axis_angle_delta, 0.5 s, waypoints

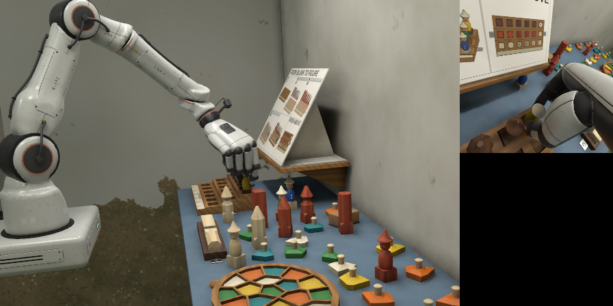R 612 218 88, 14 13 -98, 58 -81 -3, 10, tips 21 45 176, 22 87 178, 9 64 89, -15 61 79, -31 59 72. Base. Camera 398 -1310 433, 11 98 -17, 99 -12 -8

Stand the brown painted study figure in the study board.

position: 0.0 0.0 0.0; gripper: 1.7; thumb: 0.0 -0.7 0.0; index: 0.0 0.8 0.0; middle: 0.0 -0.1 0.2; ring: 0.0 -0.1 0.2; little: 0.1 -0.1 0.2
base: 0.0 0.0 0.0
